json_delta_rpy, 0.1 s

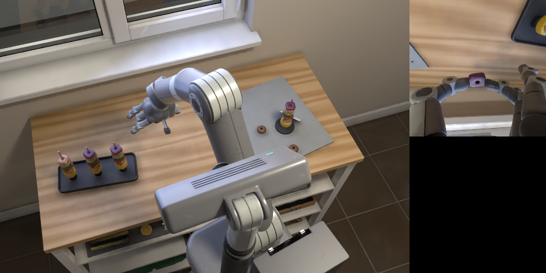R 657 33 989, 37 0 -93, 19 98 7, 29, tips 0 -28 157, 30 95 176, 0 24 160, -30 95 176. Base. Camera -228 314 2266, 48 -26 -84, -48 -88 0

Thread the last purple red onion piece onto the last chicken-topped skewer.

{"arm": {"position": {"x": 4.9, "y": 27.7, "z": 5.8}, "rotation": {"roll": 0.0, "pitch": 0.0, "yaw": -1.2}, "grip": 0.09}}
